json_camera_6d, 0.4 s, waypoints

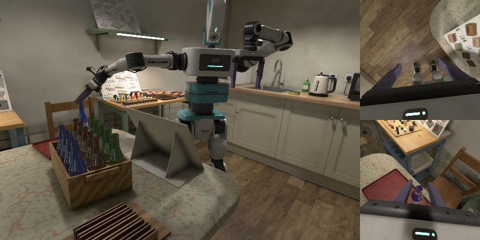R -627 -122 1316, -73 65 19, -1 -29 96, 52. L 323 -171 1043, -4 96 28, -96 4 -27, 128. Base. Camera 1250, 4 -96 -28
{"right": {"position": [-0.627, -0.122, 1.316], "rotation": [-0.679, -0.702, -0.215, -0.006, -0.287, 0.958], "gripper": 0.052}, "left": {"position": [0.323, -0.171, 1.043], "rotation": [0.268, 0.284, -0.921, -0.963, 0.041, -0.267], "gripper": 0.128}, "base": [0.000, 0.000, 0.000]}

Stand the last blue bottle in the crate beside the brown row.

{"right": {"position": [-0.629, -0.083, 1.328], "rotation": [-0.681, -0.701, -0.210, -0.006, -0.281, 0.960], "gripper": 0.012}, "left": {"position": [0.323, -0.171, 1.043], "rotation": [0.268, 0.284, -0.921, -0.963, 0.042, -0.267], "gripper": 0.128}, "base": [0.000, 0.000, 0.000]}
